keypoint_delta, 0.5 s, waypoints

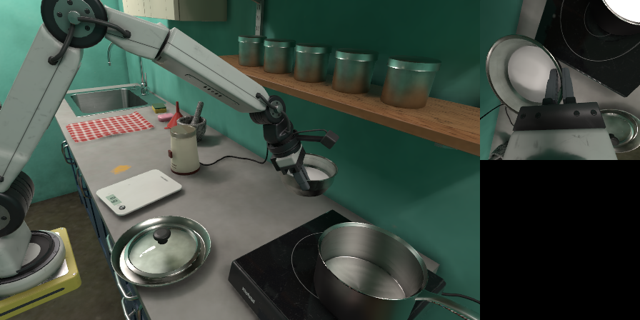R 154 340 560, 51 86 -2, -34 18 -92, 7. Camera 534, 1 46 89, 100 -3 0

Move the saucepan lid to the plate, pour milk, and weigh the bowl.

R496455398500501468497499484
